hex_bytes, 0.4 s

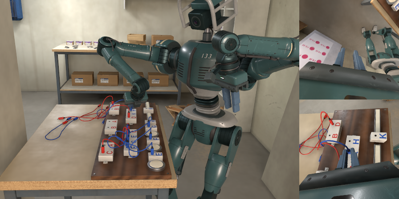R -82 490 1352, -25 73 64, 93 0 36, 11. L 268 290 826, 24 97 11, -43 1 90, 26. Base. Camera 1432, 1 31 95, 100 -3 0

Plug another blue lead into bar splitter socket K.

80B7A4812800800800EF5800800800800800800C33800800800
